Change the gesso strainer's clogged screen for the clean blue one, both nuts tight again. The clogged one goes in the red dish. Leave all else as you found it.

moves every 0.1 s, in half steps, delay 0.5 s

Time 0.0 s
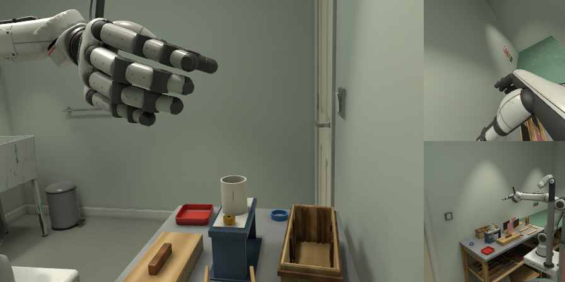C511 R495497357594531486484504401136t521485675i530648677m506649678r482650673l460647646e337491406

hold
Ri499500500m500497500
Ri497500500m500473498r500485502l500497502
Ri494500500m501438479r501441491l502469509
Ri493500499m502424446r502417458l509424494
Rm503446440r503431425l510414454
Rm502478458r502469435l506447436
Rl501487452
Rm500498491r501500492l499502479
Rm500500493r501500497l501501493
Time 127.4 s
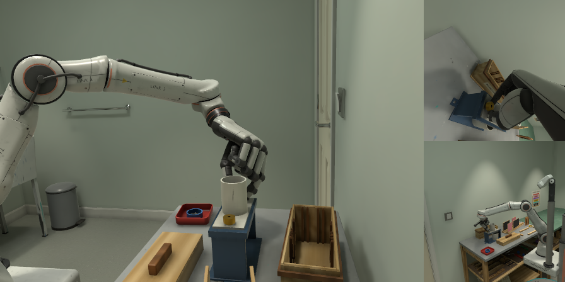C511 R514572443475587458586499449005t516546676i523581676m510564589r486560580l469559572e412500430

hold
hold
Rt514524492
Rt512520494i502488496
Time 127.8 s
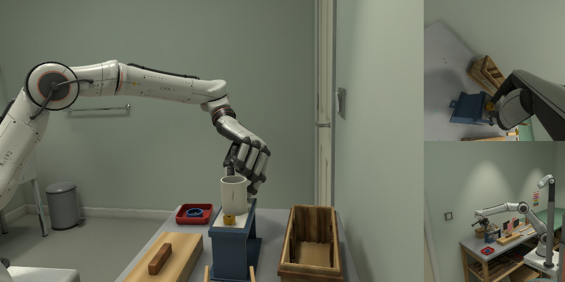C511 R514572443473587458583499444005t515546676i523581676m510564589r486561579l469559572e414501431

R502498504t505509498i501495499
R503498505502500501500t500499500i500501500
R503498505t500499500
Rt501499500i500502500
Rt502499500i500502500
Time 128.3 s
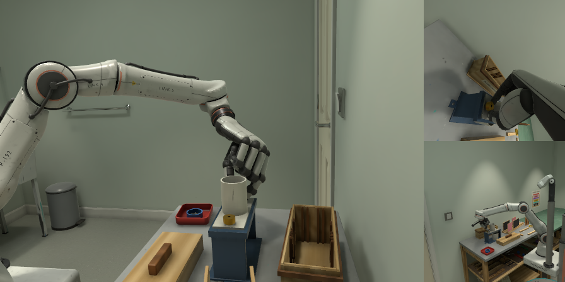C511 R513572442473587458583499444005t517546676i523581676m510564589r486561579l469559572e413500431

Rt502497500i499505500m500500501r500500501l500500501
Rt505494500i499510501m500501505r500497504l500499502
Rt507495500i499512502m500498509r501497508l500497507
R498498499t505497500i499512502m500495508r500498506l500498505
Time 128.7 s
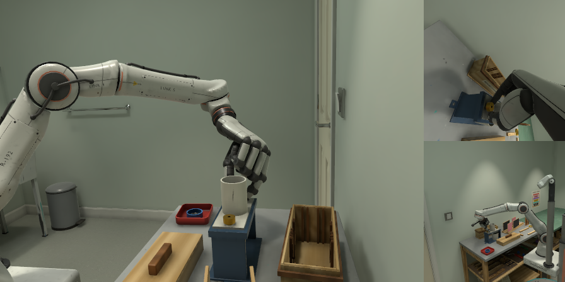C511 R514572443472587459583499444009t514543676i523584676m510564589r486561579l469559572e414501431

R498488499t502500500i499509501m499498508l501498507
R497474498t501498501i499508501m499502505r499500503l501499506
R490456500504502495500t500492501i500507500m499502505
R483444502507502491500t500487500i500508499r500500503
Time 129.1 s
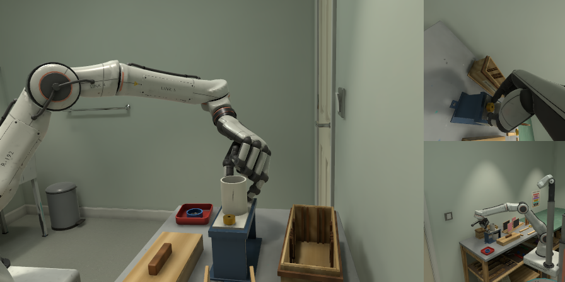C511 R514572443472587459583499444019t519538676i522593677m510564594r486558584l469558575e414501431

R472440503512504482500t500484500i500511500r500500503l501500501
R465442503517506475500t500488500i500508500m500499502r500500503l501500501
R463448501521506471500r500500503
R466458498519506469500m500500501
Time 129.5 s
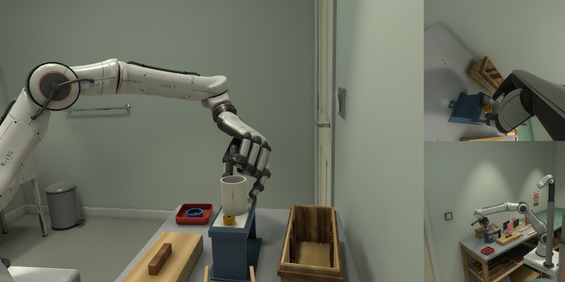C511 R514567443473587460582499443028t521534677i521605679m509563602r486558589l469555583e413500431

R468468495521506471500
R471474492521506471500
R472482488522506469500
R476488486521506471500
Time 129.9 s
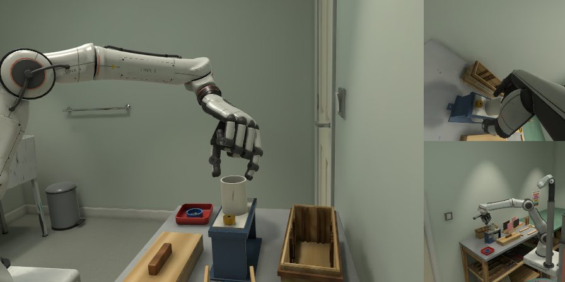C511 R508555445488595471579492440048t521518677i521615678m509561605r486558593l470555585e400492424

R477490484521506471500
R477492484521506471500
R476494481521506471500
R476496481521508471500
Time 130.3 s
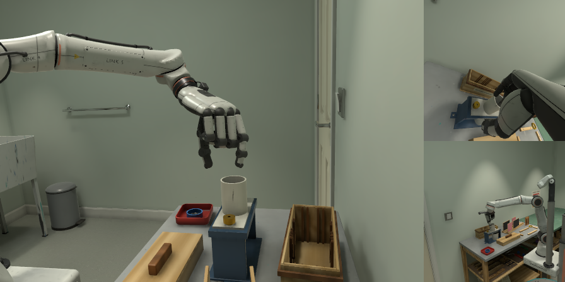C511 R503550445510598486574483435049t521518677i521615678m508562606r486558594l470555585e383486414

R476496481519508469500
R474494482519506469500
R474492482521506471500
R471490482521506471500t500499500i500501500
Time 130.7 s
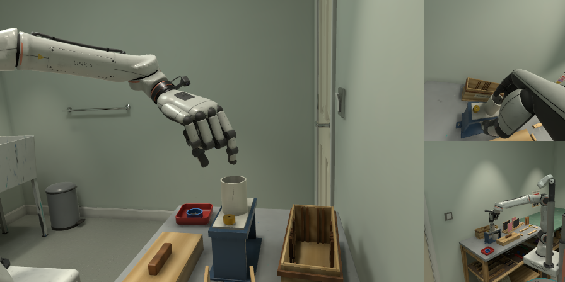C511 R500549442532595500566477428049t521518677i521615678m508562606r486558594l470555585e369484404

R470486484520506472500t500493500i500507500
R470482486518506474500t500488500i500512500
R473482489515506481500
R479484491509504489500
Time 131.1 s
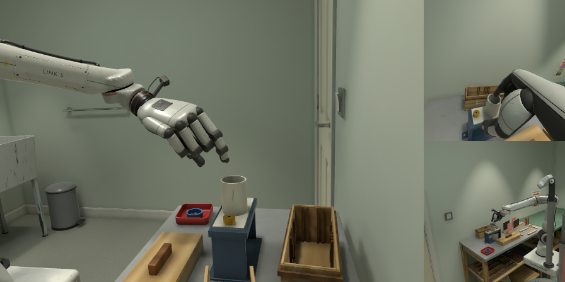C511 R495547439554583511557474422049t521518677i521615678m508562606r486558594l470555585e357486395

R489490494504502495500
R497496498501500498500
hold
hold
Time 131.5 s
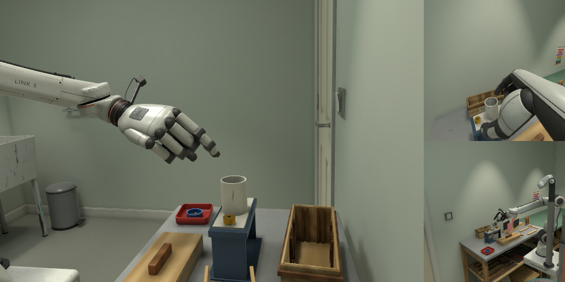C511 R490543437570569519548474416065t521507677i521626678m508562606r486558594l470555585e348489387

hold
hold
hold
R501500498
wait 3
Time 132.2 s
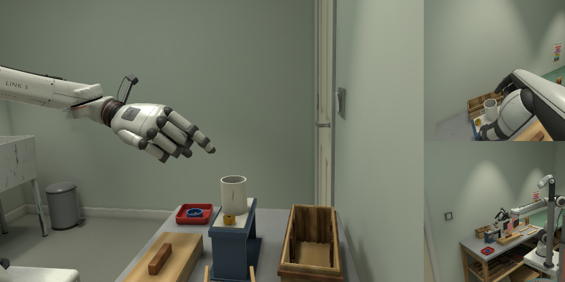C511 R489542436571567520547475416067t521506677i521627678m508562606r486558594l470555585e347489385

hold
hold
hold
hold
hold
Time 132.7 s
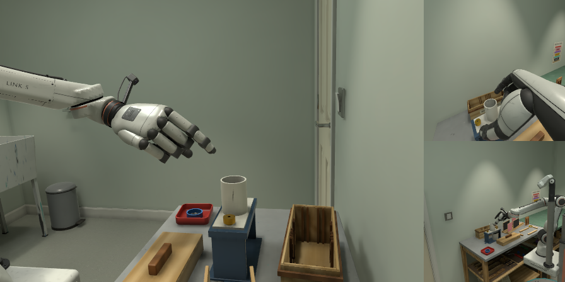C511 R489542436571567520547475416067t521506677i521627678m508562606r486558594l470555585e347489386

hold
hold
hold
hold
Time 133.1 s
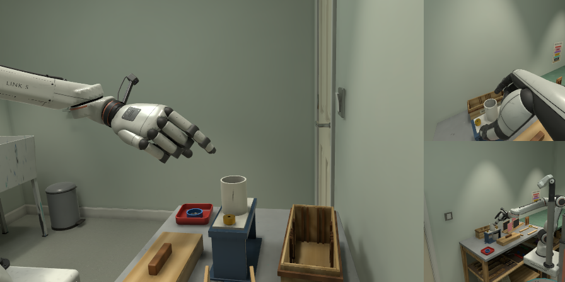C511 R489542436571567520547475416067t521506677i521627678m508562606r486558594l470555585e347489386

done
